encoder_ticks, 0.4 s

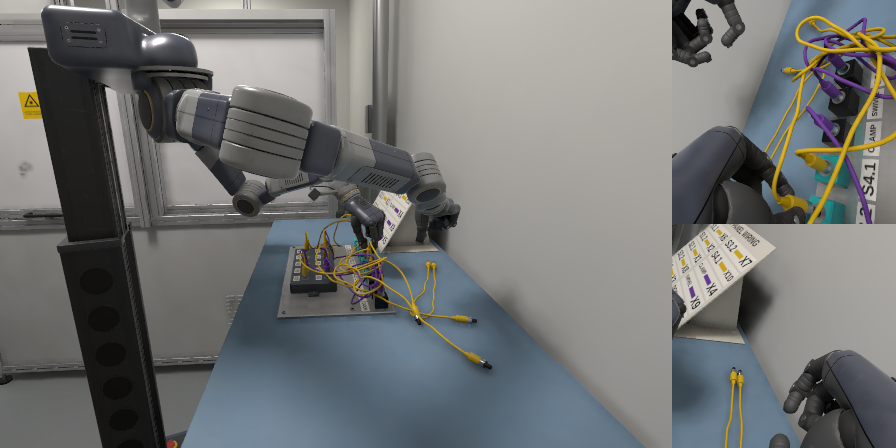R joints 67 82 -105 80 -46 31 131, 569 -262 160, 15 33 -93, 80 51 31, 10, tips 18 29 107, 18 65 108, 6 43 74, -10 40 66, -22 39 59. L joints 2 38 -46 79 35 -66 -25, 513 -85 82, 15 1 -99, -40 91 -5, 1, tips 17 -36 124, 16 -58 125, 7 -45 63, -10 -43 56, -22 -42 51. Torso joints 670. Base. Camera 100 -929 405, 34 90 -26, 93 -36 -1
2813,2985,856,2964,1529,2401,3541,10,18,29,107,18,65,108,6,43,74,-10,40,66,-22,39,59,2072,2476,1530,2952,2445,1300,1769,1,17,-36,124,16,-58,125,7,-45,63,-10,-43,56,-22,-42,51,670,0,0,2048

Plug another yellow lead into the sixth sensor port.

2813,2985,856,2964,1529,2401,3541,10,18,30,107,18,65,108,6,44,74,-10,40,66,-21,39,60,2072,2476,1530,2953,2445,1300,1769,0,19,-59,114,20,-35,115,7,-45,63,-10,-43,55,-22,-42,51,670,0,0,2048
